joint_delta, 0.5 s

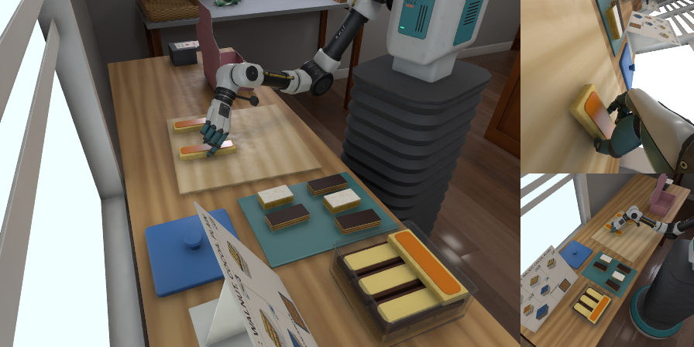R joints 19 17 93 40 -68 -78, 575 -282 33, 53 -22 -82, 39 92 0, 32, tips 15 15 124, 15 79 126, 6 44 71, -10 40 63, -21 39 57. Torso joints 437. Base. Camera 1029 567 647, -49 -63 -60, -79 61 -1

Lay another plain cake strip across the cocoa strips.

R527517546515435532483t501504499i501495499m500500497r500501498l500501499 B500500500
